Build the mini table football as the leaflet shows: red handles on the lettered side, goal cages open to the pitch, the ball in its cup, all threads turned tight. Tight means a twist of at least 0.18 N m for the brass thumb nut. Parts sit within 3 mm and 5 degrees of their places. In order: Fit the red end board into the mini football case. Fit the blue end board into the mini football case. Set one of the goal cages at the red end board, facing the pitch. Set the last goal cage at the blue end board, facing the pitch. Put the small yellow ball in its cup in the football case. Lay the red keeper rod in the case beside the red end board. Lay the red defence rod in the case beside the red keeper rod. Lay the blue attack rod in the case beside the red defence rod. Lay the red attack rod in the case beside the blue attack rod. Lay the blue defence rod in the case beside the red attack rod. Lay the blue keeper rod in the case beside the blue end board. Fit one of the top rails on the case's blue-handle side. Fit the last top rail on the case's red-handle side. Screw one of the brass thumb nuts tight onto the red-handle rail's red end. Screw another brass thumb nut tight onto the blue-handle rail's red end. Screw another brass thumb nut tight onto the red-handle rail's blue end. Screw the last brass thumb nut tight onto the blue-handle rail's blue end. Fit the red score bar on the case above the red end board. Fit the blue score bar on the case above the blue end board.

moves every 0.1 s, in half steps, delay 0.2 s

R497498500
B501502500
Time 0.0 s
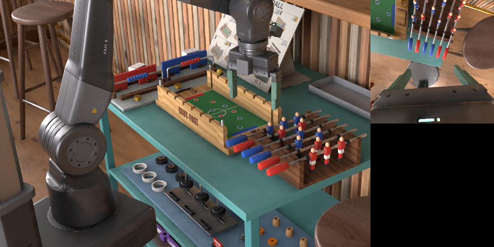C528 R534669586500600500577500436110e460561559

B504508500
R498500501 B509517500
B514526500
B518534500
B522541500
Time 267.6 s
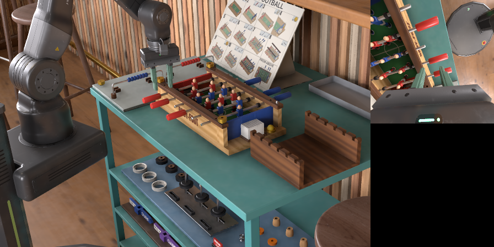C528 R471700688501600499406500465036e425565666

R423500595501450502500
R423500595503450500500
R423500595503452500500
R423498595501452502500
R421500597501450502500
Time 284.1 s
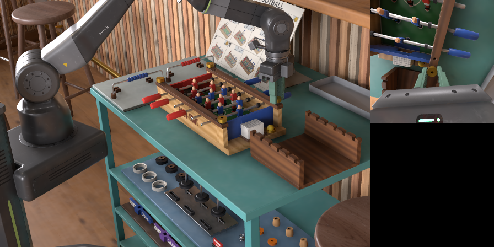C528 R557704658500600500581500559024e476600657

R497498500500620500500
R497498500500620500500
R497498500500620500500
R496498501500622500500
R496498501500622500500
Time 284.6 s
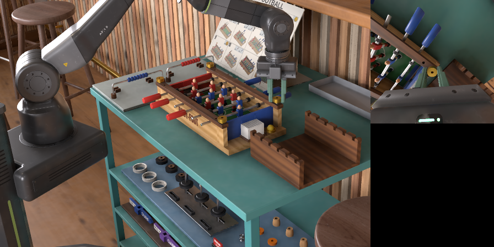C528 R557704658500600500589500454024e476600657

R496498501500620500500
R496498501500620500500
R496498501500620500500
R496498501502620499500
R497498502502620499500
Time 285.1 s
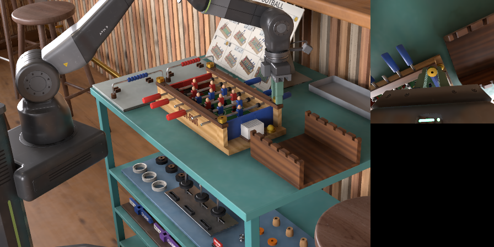C528 R558704658500600500497500400024e476600657

R497498502500620500500
R497498502501620502500
R497498502503620500500
R497498502502622499500
R497498502500622500500
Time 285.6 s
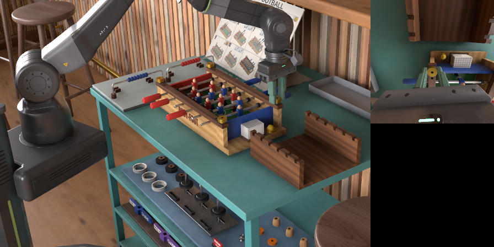C528 R557704658500600500414500449024e476600657

R497498502502620499500
R497498502502620499500
R497498500500620500500
R496498501500612500510
R496498501500570500500
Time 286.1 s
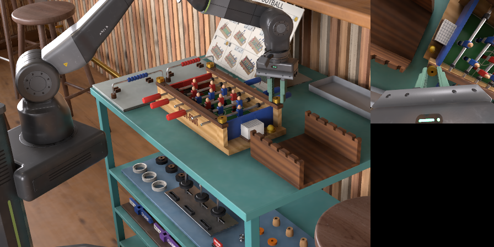C528 R558704658501600500423500564023e476600657

R496498501501526502500
hold
R497498500500492500500
R497498500499450498500
R497498500500406500500
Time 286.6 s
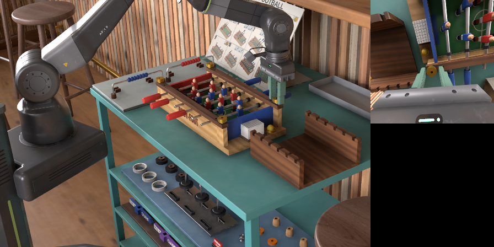C528 R557704659500600500457500590033e476600657

R497498500500384500500
R499498498500380500500
R497498500500380500500
R497498500500380500500
R497498500500380500500
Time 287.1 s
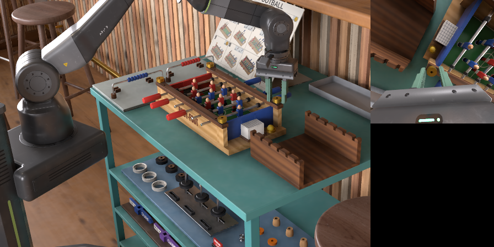C528 R557704659500600500405500532033e476600657

R497498500500380500500
R497498500500380500500
R498498501500380500500
R498498501500380500500
R497498500500378500500
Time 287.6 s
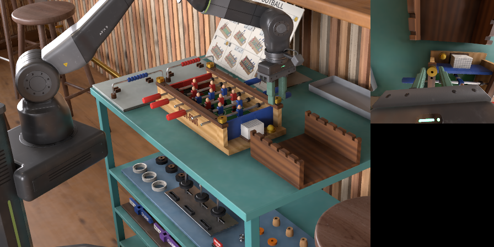C528 R557704658500600500438500422033e476600657

R497498500500378500500
R497496500500380500500
R497498500500380500500
R497498500500380500500
R497498500499380498500
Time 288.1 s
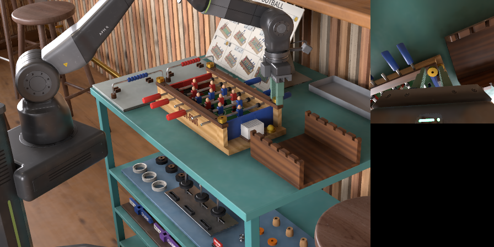C528 R557704659500600500544500410033e476600657

R497498500500380497500
R498496501500380500500
R499498498500380500500
R497498500500380500500
R497498500500380500500
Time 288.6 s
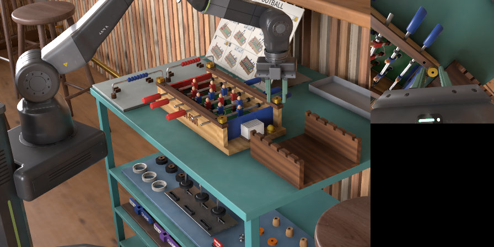C528 R557704658500600500599500489033e476600657

R498498501499380498500
R497498500499380498500
R497496500500380500500
R497498500500388500467
R497500500500428500500
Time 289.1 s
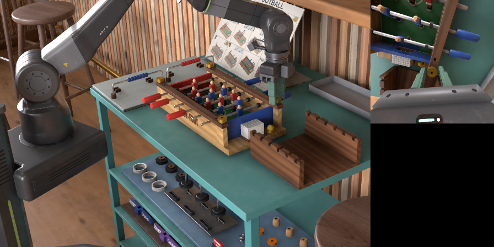C528 R557704658500600500544500590033e476600657

R497498500
hold
hold
hold
R498496501502550499500
R498496501502600499500
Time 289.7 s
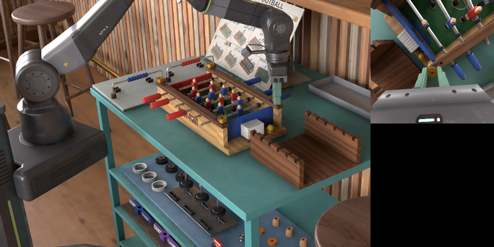C528 R557704658500600500503500600025e476600657

R498496501500618500500
R498496501500618500500
R498496501502620499500
R497496500500622500500
R497496500500620500500
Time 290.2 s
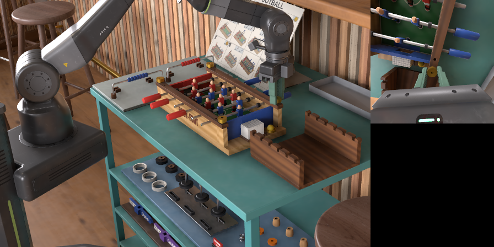C528 R557704658500600500573500568025e476600657

R497496500500620500500
R497496500500620500500
R497496500500620500500
R497496500500620500500
R496496501502620499500
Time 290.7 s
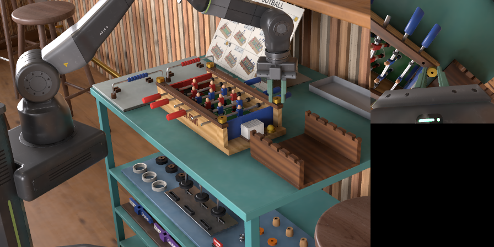C528 R558704659500600500593500464025e476600657

R496496501502622499500
R496496501500622500500
R496496501501620502500
R496496501501620502500
R496496501501620502500
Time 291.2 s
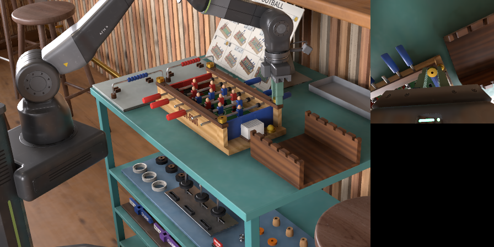C528 R558704658501600500496500400025e476600657

R496496501502620499500
R496496501502620499500
R497496502502620499500
R497496502503620500500
R497496502502620499500
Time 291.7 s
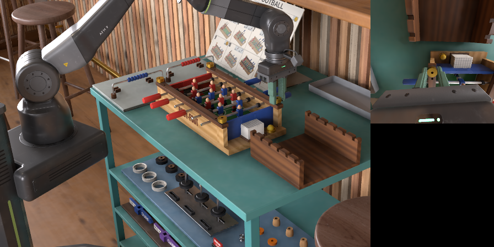C528 R558704658500600500414500449024e476600657

R497498502500622500500
R497498502500622500500
R497496502502620499500
R497496502502612499510
R498496501502570499508
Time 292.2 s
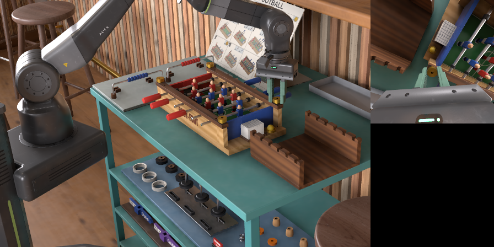C528 R557704658500600500417500556024e476600657

R498496501500526500500
hold
R498500501500492500500
R497500500500450500500
R497498500500404500500
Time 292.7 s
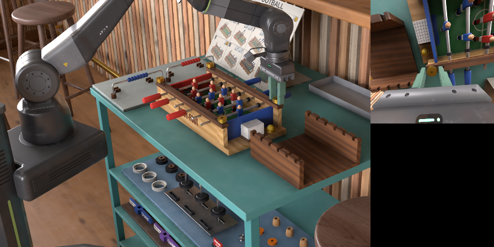C528 R557704659500600500457500590032e476600657

R497496500500384500500
R497498500500380500500
R497498500500380500500
R497498500500380500500
R497498500500380500500
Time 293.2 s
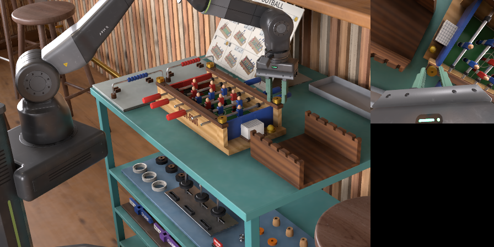C528 R557704658500600500402500521032e476600657

R497498500500380500500
R497498500500380500500
R497498500500380500500
R498498501500380500500
R498498501500380500500
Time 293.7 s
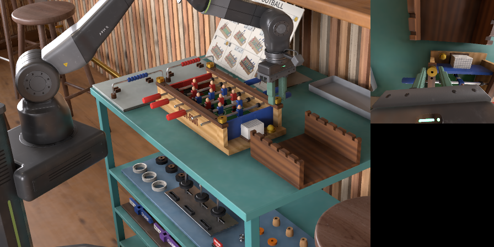C528 R557704658500600500430500429032e476600657

R497498500500380500500
R497498500500378500500
R497496500500378500500
R497498500499380498500
R497498500499380498500
